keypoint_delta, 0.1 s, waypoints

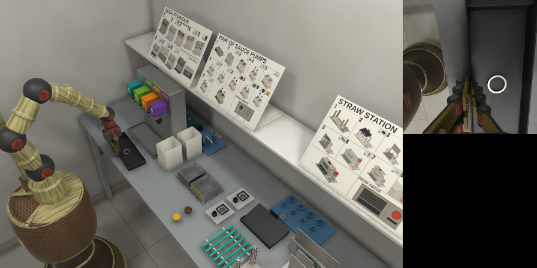R -506 1369 1431, 2 100 1, 84 -2 54, 3. Base. Camera 1398, -1 65 76, 100 2 0

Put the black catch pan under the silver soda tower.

R511480511502500500494500496 B500500500
